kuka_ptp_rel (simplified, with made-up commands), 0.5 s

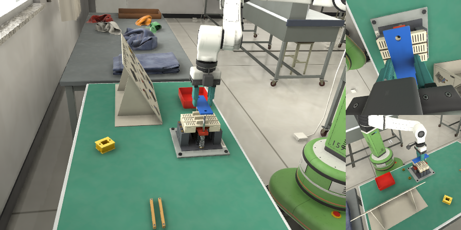R joints 56 91 -112 108 83 -69 -16, 835 -106 170, 1 0 -100, 93 -36 1, 43. Torso joints 524. Base. Camera 1409 638 639, -46 -74 -49, -86 50 4

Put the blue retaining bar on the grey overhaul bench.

PTP_REL {A1 -7.60, A2 1.00, A3 2.67, A4 0.54, A5 1.73, A6 -2.28, A7 7.60}
GRIP(32.9)
SET_torso({t1 -1.2})
